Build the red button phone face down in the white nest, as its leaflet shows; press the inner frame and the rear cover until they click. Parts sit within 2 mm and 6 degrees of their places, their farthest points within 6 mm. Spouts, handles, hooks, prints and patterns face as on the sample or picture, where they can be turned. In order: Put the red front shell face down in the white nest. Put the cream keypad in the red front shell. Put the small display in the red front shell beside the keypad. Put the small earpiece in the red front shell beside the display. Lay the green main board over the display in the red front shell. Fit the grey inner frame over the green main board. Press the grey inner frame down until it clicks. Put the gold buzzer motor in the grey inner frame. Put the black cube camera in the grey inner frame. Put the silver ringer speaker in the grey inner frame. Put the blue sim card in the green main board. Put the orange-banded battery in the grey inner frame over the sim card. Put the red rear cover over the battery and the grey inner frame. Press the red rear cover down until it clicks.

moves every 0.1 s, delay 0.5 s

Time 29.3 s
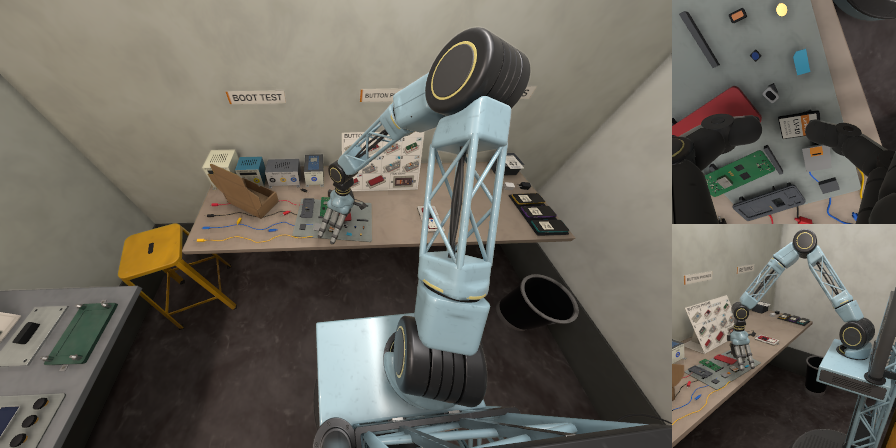C552 R502695406499600498451498413040t500467658i530625657m500530661r470625657e556537352

R492503500
hold
hold
hold
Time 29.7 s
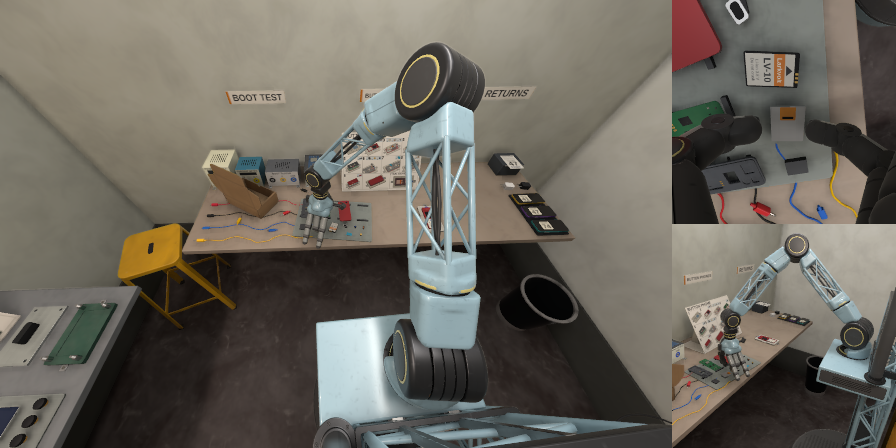C552 R483699405500600499469499405040t500467658i530625657m500530661r470625657e545542358

R501504499500501500500
R501507499
R501510499
R501509500
